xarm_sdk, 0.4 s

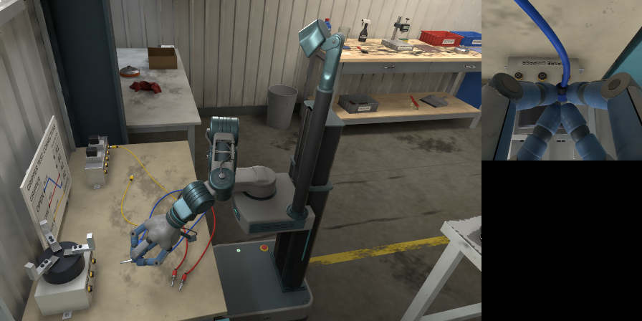R 535 406 145, 69 7 -72, 43 76 49, 7, tips 0 -18 156, 19 0 156, 0 8 152, -10 0 152. Base. Camera 416 1074 928, -20 -80 -56, -98 19 7
arm.set_servo_cartesian([534.8, 406.1, 144.8, 146.1, 29.2, 132.0])
arm.set_gripper_position(38)
arm.move_thumb(0.0, -17.8, 156.1)
arm.move_index(18.8, 0.0, 156.1)
arm.move_middle(0.0, 8.2, 151.7)
arm.move_ring(-9.9, 0.0, 152.0)
base.move(0.0, 0.0, 0.0)

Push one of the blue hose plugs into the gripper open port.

arm.set_servo_cartesian([561.9, 413.1, 140.2, 145.5, 29.3, 129.3])
arm.set_gripper_position(0)
arm.move_thumb(0.0, -8.4, 151.6)
arm.move_index(3.9, 0.0, 148.2)
arm.move_middle(0.0, 3.8, 148.7)
arm.move_ring(-4.4, 0.0, 149.0)
base.move(0.1, 0.0, 0.0)
